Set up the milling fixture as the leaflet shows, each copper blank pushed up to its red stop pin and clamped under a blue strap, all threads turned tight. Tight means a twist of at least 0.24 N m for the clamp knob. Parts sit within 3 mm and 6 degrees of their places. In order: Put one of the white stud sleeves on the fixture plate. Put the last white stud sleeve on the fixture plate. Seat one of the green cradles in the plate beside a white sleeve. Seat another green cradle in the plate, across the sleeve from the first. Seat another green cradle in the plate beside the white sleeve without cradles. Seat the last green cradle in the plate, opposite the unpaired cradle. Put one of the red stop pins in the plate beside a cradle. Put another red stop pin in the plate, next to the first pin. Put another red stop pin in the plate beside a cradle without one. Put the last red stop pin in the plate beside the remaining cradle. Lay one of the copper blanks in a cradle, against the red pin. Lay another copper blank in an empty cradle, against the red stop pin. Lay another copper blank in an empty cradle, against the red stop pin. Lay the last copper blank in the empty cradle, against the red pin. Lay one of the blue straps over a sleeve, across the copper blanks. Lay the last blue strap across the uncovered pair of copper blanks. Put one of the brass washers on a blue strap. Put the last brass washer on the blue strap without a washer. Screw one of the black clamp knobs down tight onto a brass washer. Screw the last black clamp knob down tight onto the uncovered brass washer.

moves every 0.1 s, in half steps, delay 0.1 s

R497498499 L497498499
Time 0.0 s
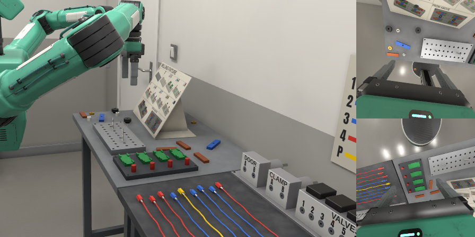C517 R468561555500600500464500593110e460520464 L428567665500600500535500406110e346527708

B500500506
B500500520
B500500537
B500500551
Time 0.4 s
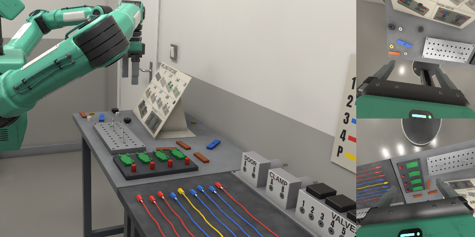C517 R468561562500600500459500591110e465520471 L421567669500600500541500409110e337527707

B500500558
R497498499 B500500558
L498498496 B500500551
B500500537
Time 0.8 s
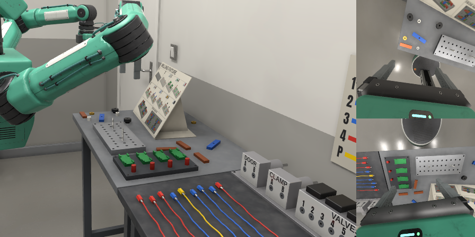C517 R465561582500600499445501584110e475520488 L402567680500600500554500416110e316527705

B500500518
hold
hold
hold
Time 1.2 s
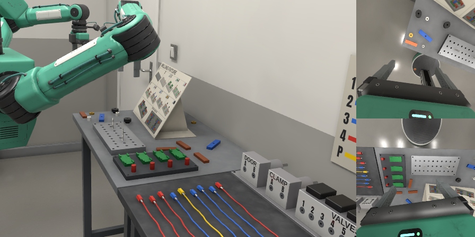C517 R464561587500600500441500581110e479520497 L396567683500600500558500419110e306527703

hold
L501526493500504500460
L506556484500508500460
L511578480500510500460
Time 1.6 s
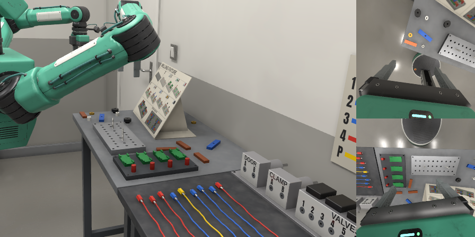C517 R464561587500600500441500581110e479520497 L397573681500600500556500417084e307529704

L512588477500512500460e518520512
L511592475500512500473e520518511
L511592475499514498500e526520510
L512594477499514498500
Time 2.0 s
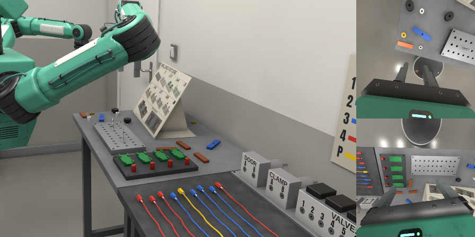C517 R464561587500600500441500581110e479520497 L400593677500600500548500412040e312534707

L513596479500512500500
L515596485500508500500
L516594491500506500500e540530511
L516584502e536526508
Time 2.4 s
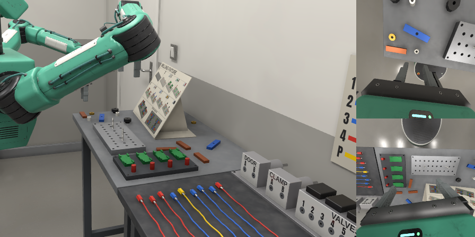C517 R464561587500600500441500581110e479520497 L403612674499600500542500409040e318539709

L517570508e531522506
L513552510
L512532508501500497500
L506514504
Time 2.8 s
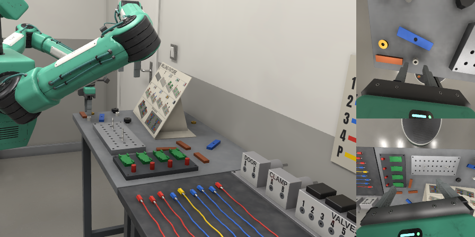C517 R464561587500600500441500581110e479520497 L406627676499600500541500409040e324544710

hold
hold
hold
hold
hold
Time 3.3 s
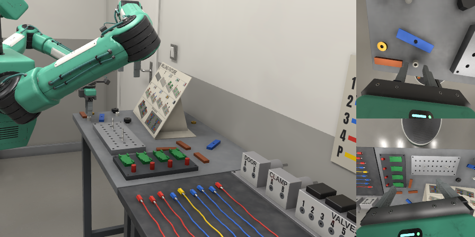C517 R464561587500600500441500581110e479520497 L407628676500600500541500409040e325545711

L497496499
hold
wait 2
L499510498
L499524498
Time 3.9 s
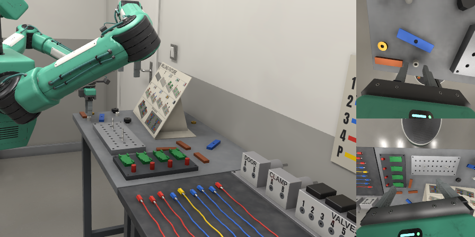C517 R464561587500600500441500581110e479520497 L407628676500600500541500409040e325545711

L497528499
L497522499
L498512496
hold
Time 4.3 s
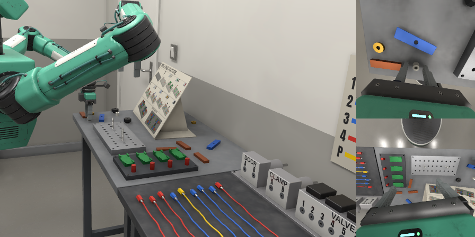C517 R464561587500600500441500581110e479520497 L407634676500600500541500409040e326547711

L499498498
L498498501500500500468
hold
L499498498
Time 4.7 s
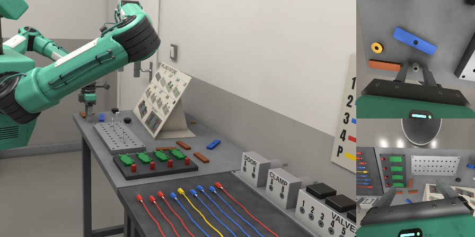C517 R464561587500600500441500581110e479520497 L407634676500600500541500409029e326547711

hold
hold
hold
L497472499
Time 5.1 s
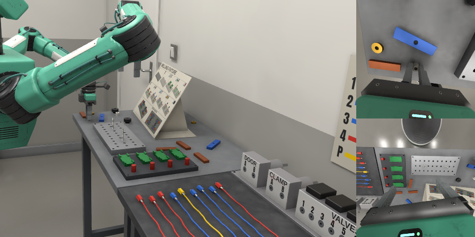C517 R464561587500600500441500581110e479520497 L407634676500600500541500409017e326547711

L499442498e491476495
L500422496e490464491
L505412491e495462489
L518414477e516462486
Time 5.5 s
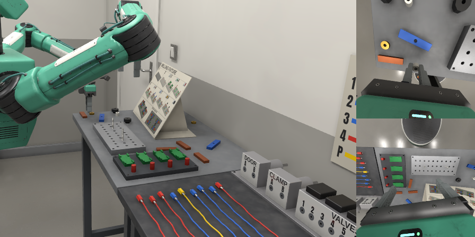C517 R464561587500600500441500581110e479520497 L407621676500600500541500409017e324543710

L535426456e543458483
L552452438
L560476428
L564490422
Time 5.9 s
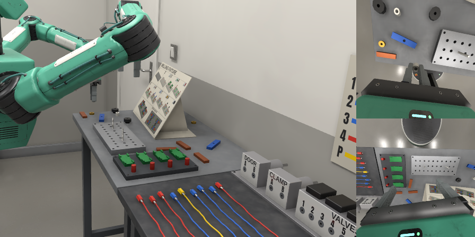C517 R464561587500600500441500581110e479520497 L416607665500600500541500409017e332534707

L563496420e597480466
L561500421e594480461
L562498423e591488458
L559500426e586496458
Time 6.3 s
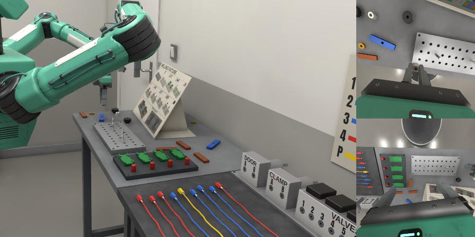C517 R464561587500600500441500581110e479520497 L430607648499600500541500409017e353529699

L554504433e576500460
L539512450
L523522468
L508526488
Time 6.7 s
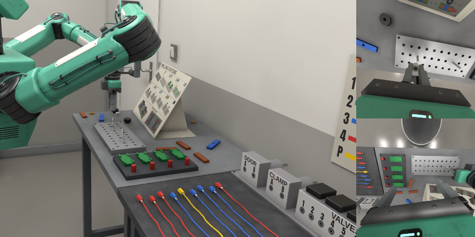C517 R464561587500600500441500581110e479520497 L442610635500600500541500409017e371529690

L499522498
L496512502
hold
L497498499
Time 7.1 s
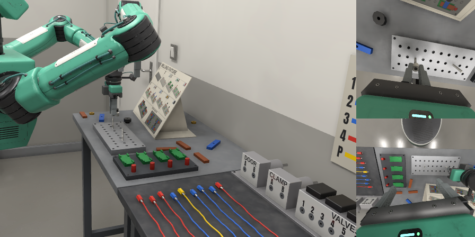C517 R464561587500600500441500581110e479520497 L442613635500600500541500409017e372531690

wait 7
L496500502
hold
hold
hold
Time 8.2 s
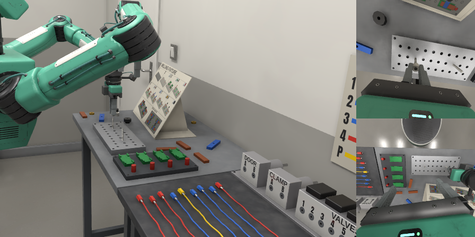C517 R464561587500600500441500581110e479520497 L442613635500600500541500409017e372531690

L497500499
L496504500
L496508500
L496510500
L496510500
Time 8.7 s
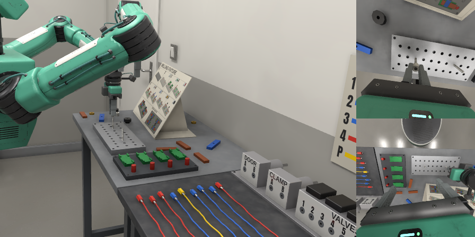C517 R464561587500600500441500581110e479520497 L441615635500600500541500409017e372532691

L496508502
L498508501
L497510499
L497510499
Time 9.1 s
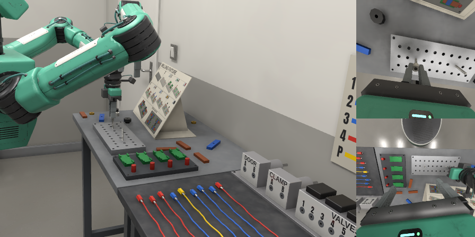C517 R464561587500600500441500581110e479520497 L441617635500600500541500409017e373533691

L498510501
L498510501
L497510499e505500496
L497508499e505500496
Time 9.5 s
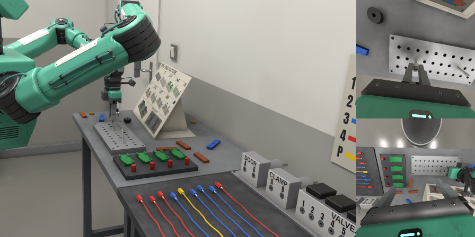C517 R464561587500600500441500581110e479520497 L441620635500600500541500409017e374534691

L497508499
L496510502
L496510502
L498508501
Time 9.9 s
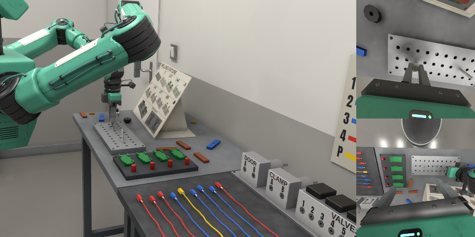C517 R464561587500600500441500581110e479520497 L441622635500600500541500409017e374535691

L497510499
L497510499
L498508501
L498508501
